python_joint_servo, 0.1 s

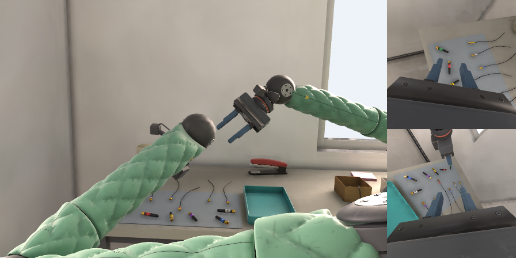R joints 82 57 -64 122 -83 54 -59, 703 -115 997, 33 74 -59, 69 24 68, 42. L joints 69 36 -61 124 -141 111 82, 743 117 881, 65 17 -74, 28 -96 3, 42. Torso joints 448. Camera -58 665 1202, 75 -64 -18, -65 -76 1
right.servo_j([1.427, 0.999, -1.126, 2.128, -1.445, 0.946, -1.037])
right.gripper.move(0.042)
left.servo_j([1.212, 0.636, -1.071, 2.168, -2.469, 1.934, 1.431])
left.gripper.move(0.042)
torso.move(0.448)

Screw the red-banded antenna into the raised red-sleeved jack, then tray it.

right.servo_j([1.423, 0.956, -1.130, 2.081, -1.360, 1.016, -1.226])
left.servo_j([1.269, 0.620, -1.158, 2.145, -2.464, 1.973, 1.538])
